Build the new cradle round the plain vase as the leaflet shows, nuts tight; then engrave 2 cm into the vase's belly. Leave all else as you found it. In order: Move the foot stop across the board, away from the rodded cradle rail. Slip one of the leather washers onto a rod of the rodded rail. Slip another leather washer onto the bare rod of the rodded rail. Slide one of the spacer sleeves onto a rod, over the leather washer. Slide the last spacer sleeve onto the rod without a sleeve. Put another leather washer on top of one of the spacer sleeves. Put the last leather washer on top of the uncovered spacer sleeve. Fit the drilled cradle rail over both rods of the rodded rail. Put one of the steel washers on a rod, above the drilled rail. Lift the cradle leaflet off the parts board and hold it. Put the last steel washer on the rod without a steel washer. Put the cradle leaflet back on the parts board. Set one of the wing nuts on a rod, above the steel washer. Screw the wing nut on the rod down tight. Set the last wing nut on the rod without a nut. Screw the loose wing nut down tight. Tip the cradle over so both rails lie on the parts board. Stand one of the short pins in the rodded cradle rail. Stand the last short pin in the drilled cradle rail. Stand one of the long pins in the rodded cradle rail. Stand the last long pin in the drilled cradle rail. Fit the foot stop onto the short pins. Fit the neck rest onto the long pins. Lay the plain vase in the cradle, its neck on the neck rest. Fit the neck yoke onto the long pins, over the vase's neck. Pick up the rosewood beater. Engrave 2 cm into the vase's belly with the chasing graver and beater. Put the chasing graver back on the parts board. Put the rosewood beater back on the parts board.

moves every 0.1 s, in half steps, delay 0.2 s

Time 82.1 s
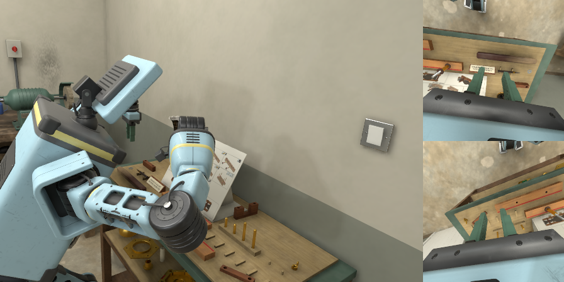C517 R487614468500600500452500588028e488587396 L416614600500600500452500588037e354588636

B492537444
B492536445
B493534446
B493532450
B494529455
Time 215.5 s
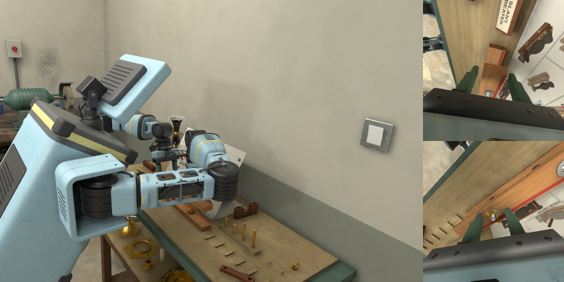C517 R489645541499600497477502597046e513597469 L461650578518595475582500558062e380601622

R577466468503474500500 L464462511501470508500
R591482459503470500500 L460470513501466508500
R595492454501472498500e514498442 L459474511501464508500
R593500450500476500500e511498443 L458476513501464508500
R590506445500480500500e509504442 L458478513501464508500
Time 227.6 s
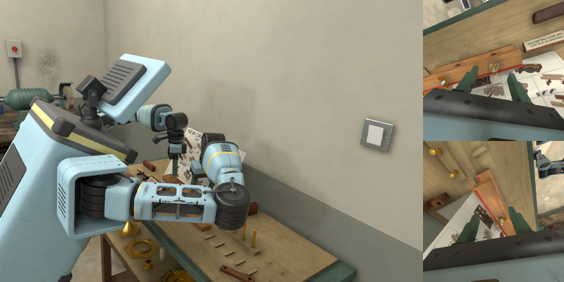C517 R499637528486596525411498455062e518602442 L469636569500600500491500600062e403585610

R512522484503484500500
R504516491
hold
hold
hold
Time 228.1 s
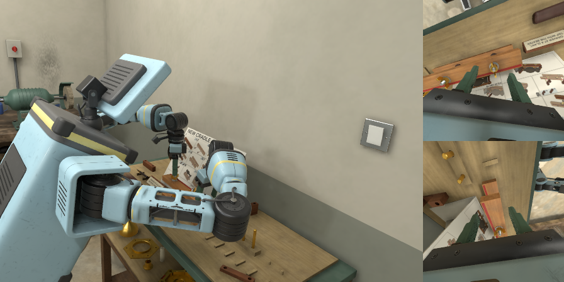C517 R502641523482595525419500441062e518605434 L469636569500600500491500600062e403585610

R500514503 L500508500500502500485
R499528504 L499516502
R498534503500498500500 L499522502
R499532502 L499524502
R500528500 L498526499
R500524500 L500522500
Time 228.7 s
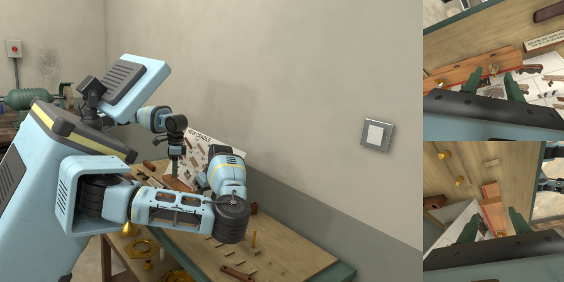C517 R502645524481595525420500440062e518608434 L469639569500600500492500600047e403586610

R500516500 L500512500
L500504500
hold
hold
R500500500500500500460
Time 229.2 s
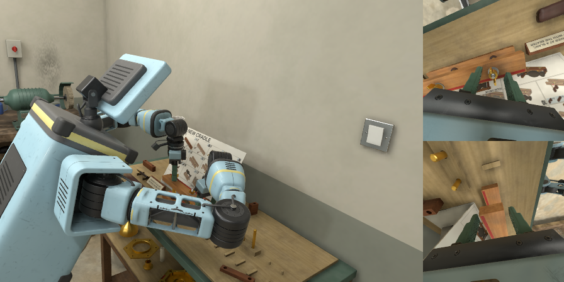C517 R502650524481595525420500440062e517610434 L468643569500600500492500600047e403589611

R500500500500500500460
R500500500500500500460
R500500500500500500460
R500498500500500500490
R500498500500500500490
R500498500500500500490
hold
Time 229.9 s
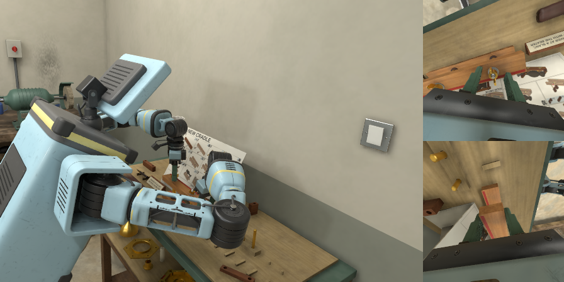C517 R502650524482595525420500440043e517610434 L468643569500600500492500600047e403589611

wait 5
R500496500
hold
hold
hold
L500500500500544500473e500498500
Re501494498 L500500500501586498500
L500500500500602497500
L500498500500604497500
L500502500500604500500e499506502
L500502500500596500500
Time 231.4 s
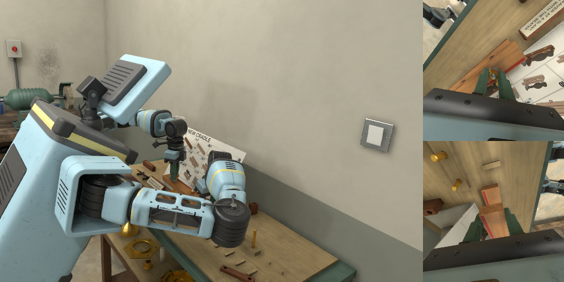C517 R502650524482595525420500440043e518609434 L468643569500600500541500591020e403589611

L500500500500560500500
L500500500500524500500
hold
hold
L498500499500452500526
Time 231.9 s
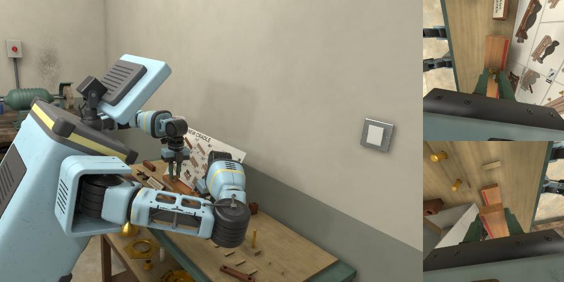C517 R502650524482595525420500440043e517609434 L469643569499600500589501546020e404591611

L498500499500404500500e497488500
L500500500502386501500
L500498500502386501500
L500500500499386502500
L500500500499386502500e497490500
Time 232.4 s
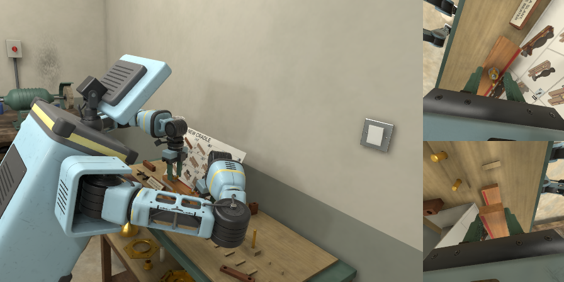C517 R502650524482595525420500440043e518610434 L468643569500600501551500586046e404589611

L500500500500386503500
L498498499502386501500
L498500499502384501500e500488500
L499500502502382501500
Re501498498 L500500500499380502500e500486497
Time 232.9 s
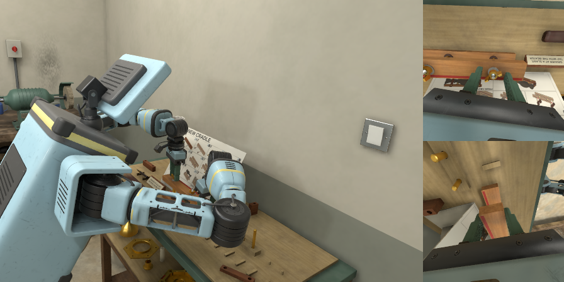C517 R502650524482595525420500440043e517609434 L468643569499600501449499586046e404588610

L498502499499380502500
L500498500502380501500
L500498500502382501500e500486497
L500500500500412500500
L500500500500458500500
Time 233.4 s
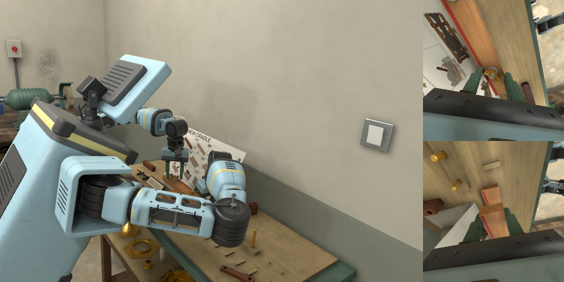C517 R502650524482595525420500440043e518609434 L468643569498600501400499492046e404584610

hold
hold
L498500499500508500474
L498500499498544499500
L500500500498584499500e499504502
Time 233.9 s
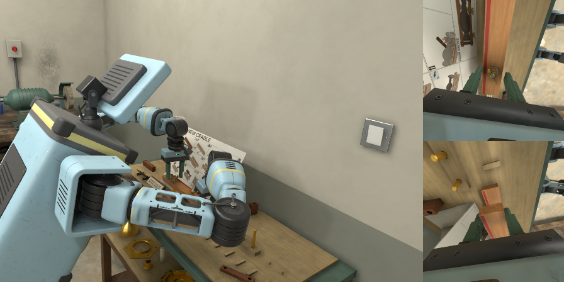C517 R502650524482595525420500440043e518609434 L468643569499600500412499453046e404583610

L499500502498602499500
L499500502500604500500
L499500502500606500500
L500500500498606499500e503508500
L500500500498604499500
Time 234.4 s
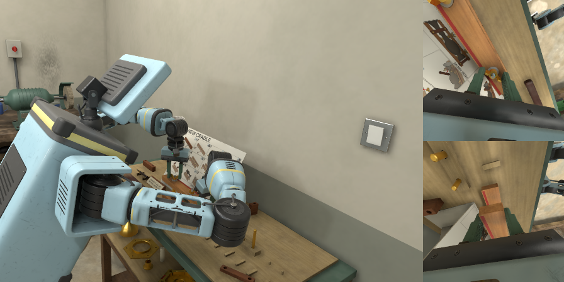C517 R502650524482595525420500440043e518609434 L468643569498600500402498522035e404585610

L499500502498604499500
L499500502498606499500e498508503
L497500500498606499500
L497500500498604499500
L497500500497604500500e499506502
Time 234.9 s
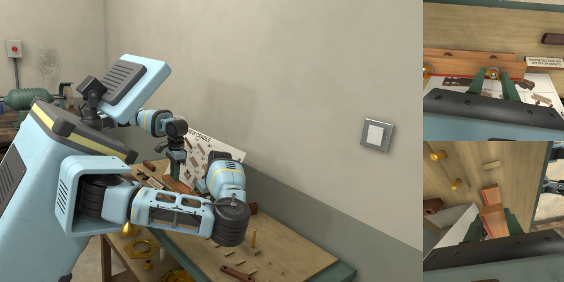C517 R502650524481595525420500440043e518609434 L468643569498600501465499594034e404588610

L499500502497606500500
L499500502498606499500
L497500500498604499500e499506502
L497500500497598500500
L499500502499562502500
